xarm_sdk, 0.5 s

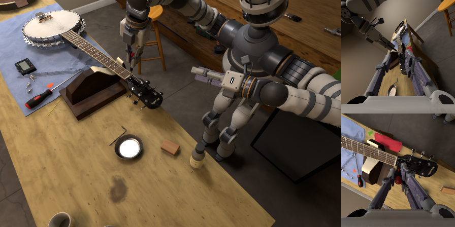R 518 -191 193, 15 -19 -97, -40 89 -24, 13. L 398 31 216, 28 -95 -17, -66 -6 -75, 35. Camera 780 349 670, -37 -45 -81, -77 63 0
right.set_servo_cartesian([517.9, -191.3, 192.6, -166.3, 3.0, -155.2])
right.set_gripper_position(90)
left.set_servo_cartesian([398.1, 30.6, 216.0, -102.8, -39.8, -155.4])
left.set_gripper_position(246)

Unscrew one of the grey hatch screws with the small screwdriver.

right.set_servo_cartesian([519.1, -191.6, 190.2, -171.0, -10.7, -93.4])
right.set_gripper_position(0)
left.set_servo_cartesian([398.9, 30.6, 215.9, -102.9, -39.8, -155.3])
